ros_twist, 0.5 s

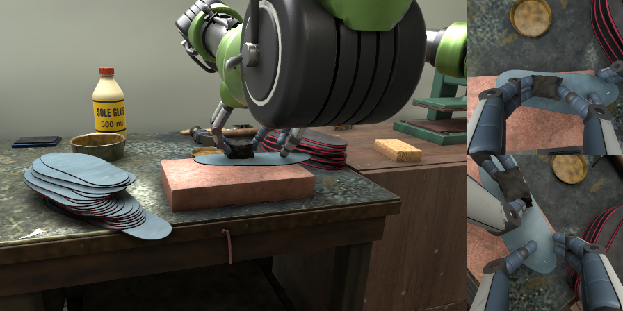R 556 55 64, 34 26 -90, 87 -46 19, 24, tips 0 -21 145, 12 20 147, -12 20 147. L 558 152 72, 34 -4 -94, -13 -99 0, 37, tips 0 27 146, 12 -26 147, -12 -26 147. Camera -94 360 259, 92 -27 -30, -28 -96 2

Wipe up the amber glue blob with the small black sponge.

right_twist: {linear: {x: 0.000, y: 0.000, z: 0.001}, angular: {x: 0.00, y: 0.00, z: 0.00}}
right_gripper: {position: 0.028}
right_thumb: {thumb_x: 0.000, thumb_y: -0.001, thumb_z: 0.001}
right_index: {index_x: 0.000, index_y: 0.000, index_z: 0.000}
right_middle: {middle_x: 0.000, middle_y: 0.000, middle_z: 0.000}
left_twist: {linear: {x: -0.023, y: -0.040, z: -0.016}, angular: {x: 0.00, y: 0.00, z: 0.00}}
left_gripper: {position: 0.034}
left_thumb: {thumb_x: 0.000, thumb_y: 0.000, thumb_z: 0.000}
left_index: {index_x: 0.000, index_y: 0.000, index_z: 0.000}
left_middle: {middle_x: 0.000, middle_y: 0.000, middle_z: 0.000}
